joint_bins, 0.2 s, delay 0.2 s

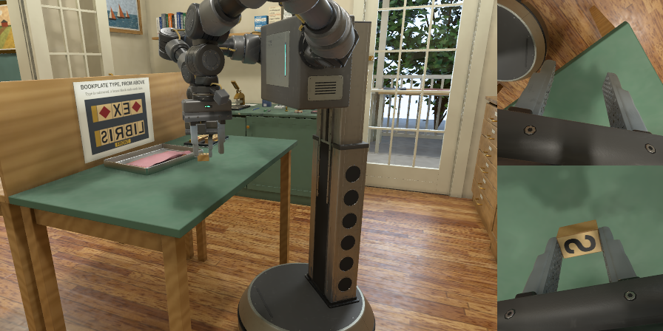R joints 96 5 -114 119 -67 -6 -55, 386 -63 75, 0 0 -100, -97 24 0, 39. L joints 119 46 -125 126 -68 8 76, 431 319 182, 0 0 -100, 100 1 0, 51. Torso joints 742. Base. Camera 570 1150 384, -27 -92 -28, -96 28 -1

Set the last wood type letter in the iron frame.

129 129 128 127 128 129 126 85 128 128 128 128 128 128 128 117 128 128 128 128
